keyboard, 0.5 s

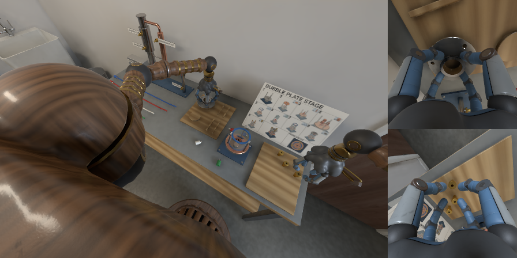R 546 685 228, 0 100 0, -95 0 31, 46, tips 0 -33 179, 33 0 179, 0 33 179, -32 0 179. L 92 740 776, 0 100 0, -5 0 -100, 65, tips 0 39 179, 40 0 179, 0 -46 179, -41 0 179. Camera 1610, 0 82 57, 100 0 0

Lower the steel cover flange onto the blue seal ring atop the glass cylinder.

L> x27 thumb 0 -11 -7 index -16 0 -8 middle 0 30 -9 ring 16 0 -9
